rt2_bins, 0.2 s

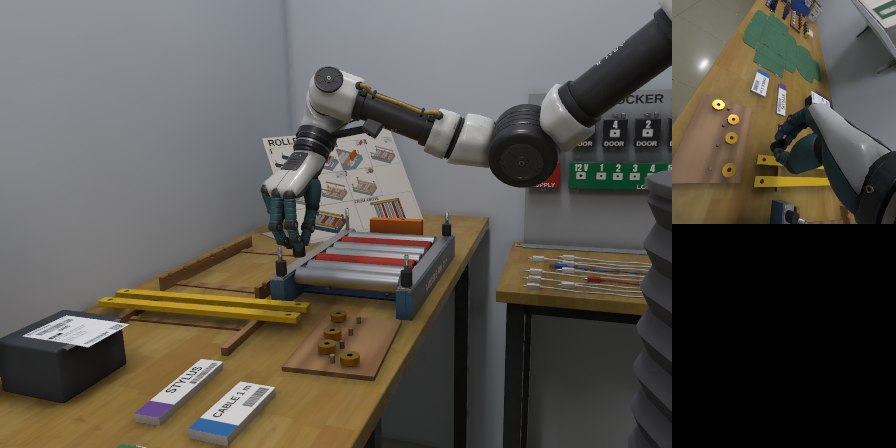R 543 -378 154, 0 0 -100, 59 81 0, 10, tips 15 35 123, 24 59 125, 6 60 125, -10 43 56, -22 42 51. Base. Camera 459 505 380, 3 -97 -22, -100 -2 -4

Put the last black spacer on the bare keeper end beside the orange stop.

0 127 130 129 127 128 128 255 128 128 128 128 128 128 128 128 128 128 128 128 128 128 128 134 117 124
